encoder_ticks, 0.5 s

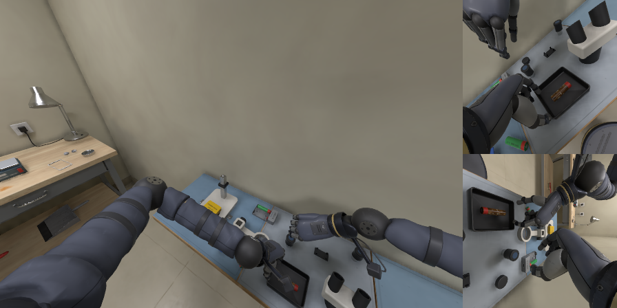R joints 83 56 -103 113 98 -32 -80, 496 -123 150, 55 15 -82, -39 92 -9, 23, tips 15 20 124, 15 73 125, 7 43 74, -10 40 66, -21 39 60. L joints 72 22 -110 114 27 -57 86, 395 -55 53, -11 -11 -99, -85 53 3, 34, tips 15 -13 124, 15 -80 125, 7 -44 72, -10 -41 63, -22 -39 56. Torso joints 705. Camera 136 24 676, 80 23 -55, 27 -96 0
2993,2683,874,3328,3166,1687,1136,23,15,20,124,15,73,125,7,43,74,-10,40,66,-21,39,60,2870,2293,793,3347,2361,1399,3028,34,15,-13,124,15,-80,125,7,-44,72,-10,-41,63,-22,-39,56,705

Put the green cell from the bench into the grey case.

2993,2683,874,3329,3166,1687,1137,23,15,20,125,15,73,125,7,43,74,-10,40,66,-21,40,59,2953,2474,683,3404,2288,1644,2837,34,16,-14,124,15,-80,125,7,-43,74,-10,-40,66,-21,-39,59,705
